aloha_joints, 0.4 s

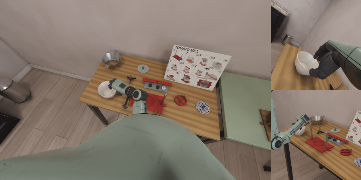R joints -10 -5 113 52 -67 -55, 497 261 128, 21 42 -88, 40 79 47, 43, tips 19 25 149, 27 87 150, 5 88 150, -16 88 145. Torso joints 696. Camera 97 15 861, 51 11 -85, 22 -98 0
[-0.173, -0.079, 1.966, 0.910, -1.176, -0.967, 0.37, 0.019, 0.025, 0.149, 0.027, 0.087, 0.150, 0.005, 0.088, 0.150, -0.016, 0.088, 0.145, 0.696]

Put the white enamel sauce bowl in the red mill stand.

[-0.184, -0.081, 1.884, 0.965, -1.174, -1.084, 0.38, 0.020, 0.025, 0.149, 0.027, 0.088, 0.150, 0.005, 0.088, 0.150, -0.016, 0.087, 0.145, 0.696]
